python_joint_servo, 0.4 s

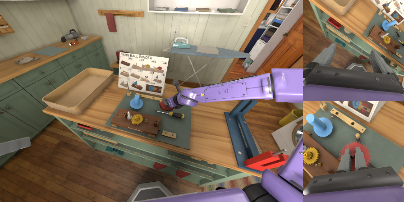R joints 148 34 26 122 68 26 59, 549 -153 137, 60 26 -76, 41 -91 1, 15. L joints 143 130 95 144 60 127 -22, 289 404 283, 65 -15 -74, 0 -98 19, 94. Torso joints 735. Base. Head -6 46. Camera 130 -9 592, 69 -7 -72, -11 -99 0
right.servo_j([2.576, 0.598, 0.448, 2.129, 1.193, 0.449, 1.037])
right.gripper.move(0.015)
left.servo_j([2.487, 2.268, 1.664, 2.511, 1.051, 2.222, -0.382])
left.gripper.move(0.094)
torso.move(0.735)
base.move(0.000, 0.000, 0.000)
head.move(-0.108, 0.800)

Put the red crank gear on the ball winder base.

right.servo_j([2.507, 0.445, 0.680, 2.205, 1.058, 0.540, 1.253])
right.gripper.move(0.000)
left.servo_j([2.488, 2.270, 1.663, 2.512, 1.051, 2.221, -0.383])
